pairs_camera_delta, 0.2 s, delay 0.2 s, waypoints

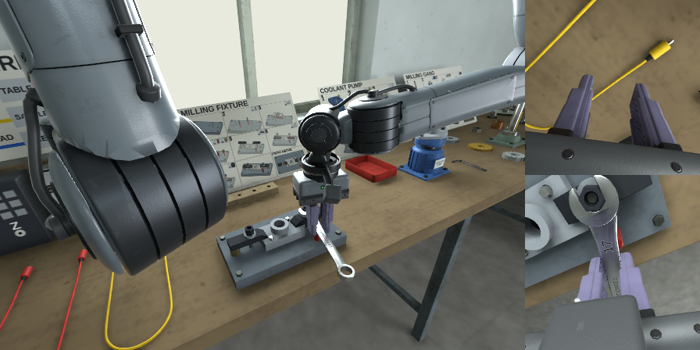R 118 106 509, 8 89 46, 98 -15 12, 18. L -279 89 537, 8 89 45, 44 -44 78, 40. Base. Camera 414, -7 -89 -46

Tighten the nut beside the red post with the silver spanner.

R: position x=-19 y=+1 z=-1 rotation rx=+1.1 ry=+12.1 rz=+6.3 grip=-18 | L: position x=+0 y=-1 z=+1 rotation rx=+0.0 ry=+0.1 rz=+0.4 | base forward=+0 left=+1 turn_left=+0.0
